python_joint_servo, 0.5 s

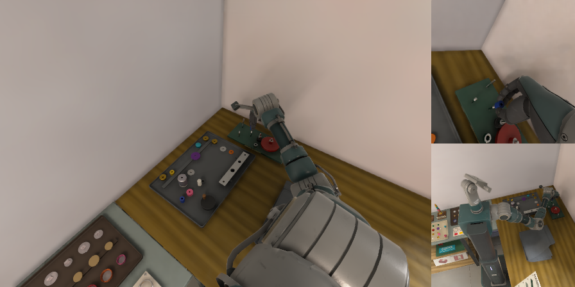R joints 2 43 28 82 20 -69 27, 437 -639 85, 1 -1 -100, 60 -80 1, 10, tips 14 32 125, 24 58 125, 6 57 125, -10 42 57, -21 41 52. Torso joints 764. Base. Head -46 48. Camera 107 -63 683, 47 -48 -75, -72 -70 0
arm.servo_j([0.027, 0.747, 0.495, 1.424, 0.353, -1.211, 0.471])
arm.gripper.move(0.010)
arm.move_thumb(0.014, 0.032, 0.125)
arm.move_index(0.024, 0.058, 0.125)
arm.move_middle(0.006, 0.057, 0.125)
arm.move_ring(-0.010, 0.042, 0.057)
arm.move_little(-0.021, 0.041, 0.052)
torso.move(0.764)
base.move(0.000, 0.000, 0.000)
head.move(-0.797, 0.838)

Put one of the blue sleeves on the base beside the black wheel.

arm.servo_j([0.031, 0.738, 0.491, 1.399, 0.354, -1.184, 0.467])
arm.gripper.move(0.000)
arm.move_thumb(0.015, 0.039, 0.123)
arm.move_index(0.023, 0.054, 0.124)
arm.move_middle(0.006, 0.055, 0.125)
arm.move_ring(-0.010, 0.043, 0.057)
